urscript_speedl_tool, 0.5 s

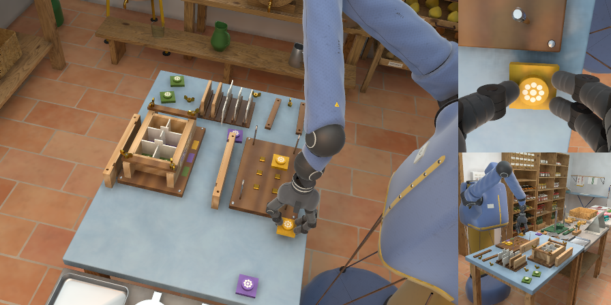R 269 1069 681, 0 100 0, 98 0 -21, 32, tips 0 -27 176, 15 27 178, -15 27 178. Base. Camera 1108, 7 75 66, 100 -9 0

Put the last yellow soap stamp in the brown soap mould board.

speedl(in_tool([0.107, -0.048, -0.205, 0.00, 0.00, 0.00]), a=5)
rq_move(227)
set_thumb([0.000, 0.000, 0.000])
set_index([0.000, 0.000, 0.000])
set_middle([0.000, 0.000, 0.000])
set_base([0.000, 0.000, 0.000])
